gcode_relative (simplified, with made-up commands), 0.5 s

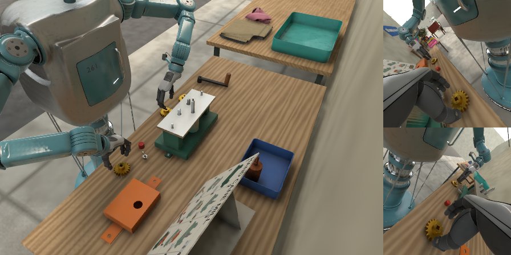R 347 -208 67, 0 0 -100, -2 100 0, 58, tips 16 10 124, 21 84 125, 4 83 125. L 316 156 67, 0 0 -100, -1 100 0, 58, tips 15 -11 124, 21 -83 125, 4 -83 125. Base. Camera 861 -609 797, -35 63 -69, 87 49 1

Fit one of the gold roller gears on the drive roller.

T1 G91 G1 X0.9 Y6.6 Z-29.1 A0.0 B0.0 C-1.0 S41.9
T1 M100 (thumb) 0.6 13.8 -1.4
T1 M100 (index) -0.8 -9.7 -0.9
T1 M100 (middle) 0.0 -6.7 0.0
T2 G91 G1 X-2.0 Y-8.3 Z-29.0 A0.0 B0.0 C0.5 S39.6
T2 M100 (thumb) 0.6 -15.1 -1.4
T2 M100 (index) 0.0 10.3 -0.9
T2 M100 (middle) 0.0 7.2 0.0
